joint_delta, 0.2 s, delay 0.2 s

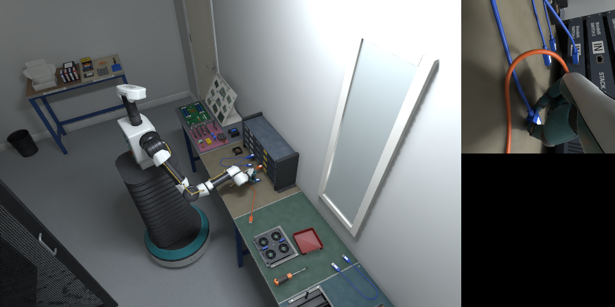R joints 10 39 87 67 -50 -86, 536 -424 14, 57 -24 -79, 45 89 6, 7, tips 13 30 125, 15 60 126, 7 44 68, -10 40 60, -21 40 54. Torso joints 403. Base. Camera -241 -1477 1564, 36 62 -70, 83 -55 -6

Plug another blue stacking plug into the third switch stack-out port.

R500543511535494513493t503518495i503483494m500500495r500502496l500501498 B500500500
